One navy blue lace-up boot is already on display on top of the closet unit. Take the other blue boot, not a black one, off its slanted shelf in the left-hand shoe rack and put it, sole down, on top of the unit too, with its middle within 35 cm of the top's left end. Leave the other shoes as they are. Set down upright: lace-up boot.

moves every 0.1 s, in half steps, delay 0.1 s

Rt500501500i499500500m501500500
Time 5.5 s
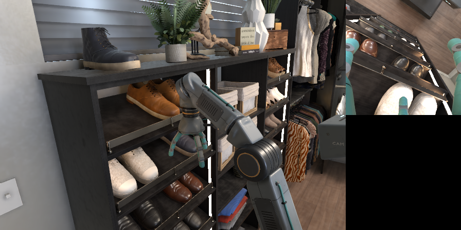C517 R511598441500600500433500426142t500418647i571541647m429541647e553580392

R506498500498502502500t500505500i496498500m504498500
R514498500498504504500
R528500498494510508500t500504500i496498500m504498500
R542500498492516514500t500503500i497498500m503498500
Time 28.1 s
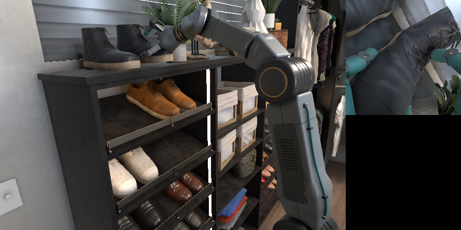C517 R475503477426527561548457577092t500447646i547528642m457533647e562525384

R484506512500504500500
R486506512500504500500
R490506508
R492504506
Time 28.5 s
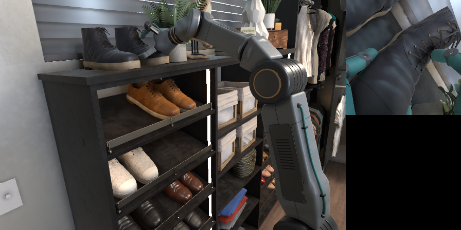C517 R472504479427528563549458576092t500447646i547528642m457533647e560526386

R496500504502502502500
R500498502
hold
hold
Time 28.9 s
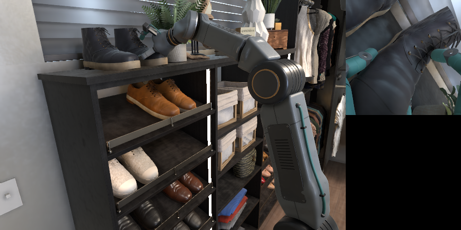C517 R472505480428527563550457575092t500447646i547528642m457533647e560526386

hold
hold
R504496500
R506496498500500500500
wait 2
R502496500
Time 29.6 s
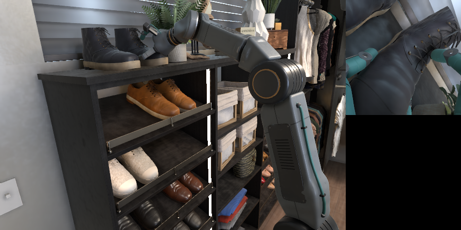C517 R472505479428528563550457575092t500447646i547528642m457533647e560526386

hold
hold
R502498500500500500500t500524496m525477494
Rt500508500m508492500
Rt500499500i501501500m499500500
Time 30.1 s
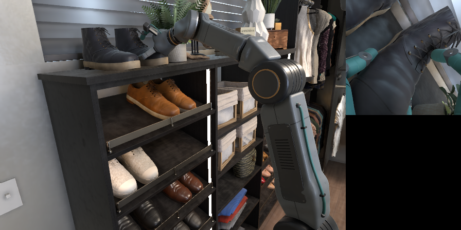C517 R472505479428528563550457576092t500447647i547528642m458534647e560526386

Rt500497500i503502500m496500500
Rt500496500i505503500m496501500
Rt500483500i514507502m485504500
R500500500t500480499i514507503m480506499
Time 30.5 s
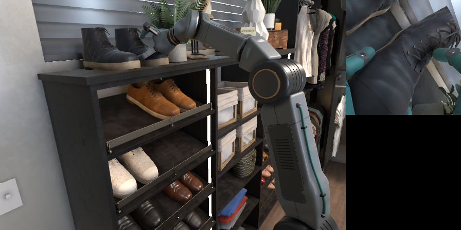C517 R472504479428528563550457575106t500439647i553531643m451537647e560526386

Rt500485499i510505503m480506498
Rt500497499m493499499
Rt500502500m501496500
Ri500500501
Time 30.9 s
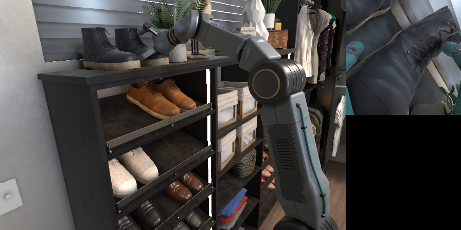C517 R472505479428528563550457576132t500427646i563537646m435539646e560526386

hold
R502498500
R504490498502500498500
R508482494504500498500
R522472482506500496500
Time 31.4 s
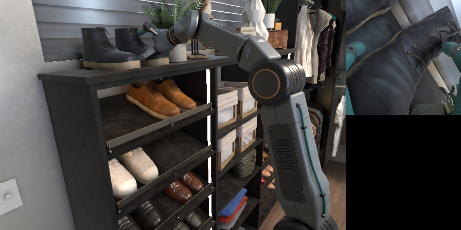C517 R472504479428528563549457575130t500427646i563537646m437537646e560526386

R540466466508500494500
R558470450508500496500
R570478438506500500500
R576488432506500504500
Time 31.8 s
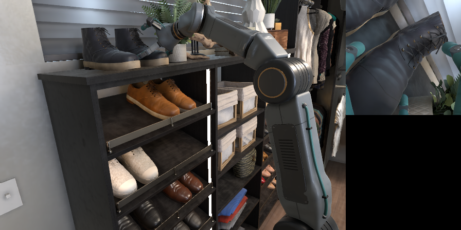C517 R479499473428527565548452573130t500427646i563537646m437537646e566524378

R578496432508500508500
R580502432510500510500
R578506432510500510500
R574506436506500508500
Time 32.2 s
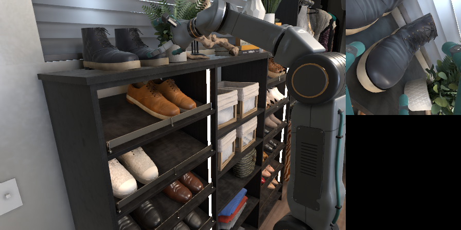C517 R492498462427520566551451571130t500427646i563537646m437537646e578523361

R566506444504500506500
R550506458
R534504472
R518502486
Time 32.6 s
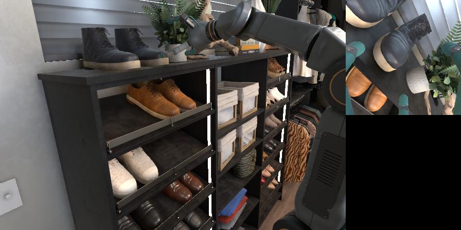C517 R502499452427515566552451570130t500427646i563537646m437537646e585524350

hold
R502500500
hold
hold
hold
